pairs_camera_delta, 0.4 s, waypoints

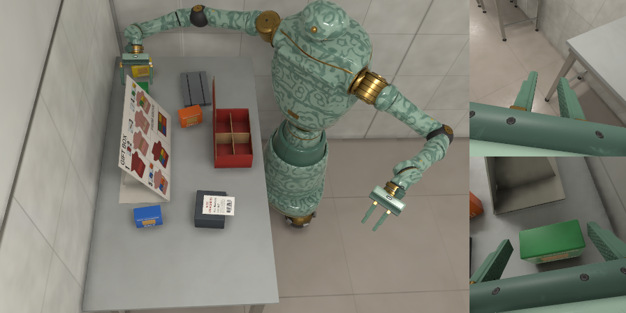R -426 -325 1906, 2 99 11, -100 3 -9, 110. L 451 226 1460, -58 81 5, -76 -56 33, 31. Base. Camera 2352, 5 -56 -83

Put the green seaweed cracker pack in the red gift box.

R: position x=+0 y=+12 z=+5 rotation rx=+0.1 ry=+0.0 rz=+0.1 | base forward=+0 left=+0 turn_left=+0.0
